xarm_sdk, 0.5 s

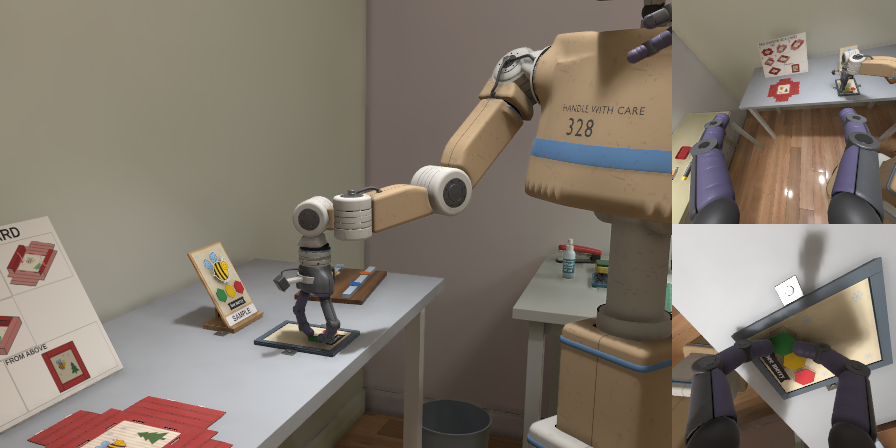R 472 -331 15, 0 0 -100, 9 -100 0, 20, tips 0 -20 130, 0 17 131. L 347 238 537, 67 -58 -46, -71 -67 -21, 126, tips 0 75 146, 0 -74 147. Base. Camera 1108 801 484, -51 -84 -19, -86 52 0
right.set_servo_cartesian([471.9, -331.4, 14.6, 179.8, 0.2, 5.3])
right.set_gripper_position(134)
right.move_thumb(0.0, -19.5, 130.3)
right.move_index(0.0, 16.9, 130.8)
left.set_servo_cartesian([347.2, 237.7, 536.8, -155.3, -59.4, -68.5])
left.set_gripper_position(850)
left.move_thumb(0.0, 74.6, 146.0)
left.move_index(0.0, -74.1, 146.5)
base.move(0.0, 0.0, 0.0)

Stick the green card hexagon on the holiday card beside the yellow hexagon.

right.set_servo_cartesian([472.0, -331.0, 4.6, 179.7, 0.0, 5.3])
right.set_gripper_position(33)
right.move_thumb(0.0, -17.2, 129.3)
right.move_index(0.0, 13.8, 129.5)
left.set_servo_cartesian([347.0, 237.6, 536.9, -155.2, -59.4, -68.7])
base.move(-0.1, 0.1, 0.0)
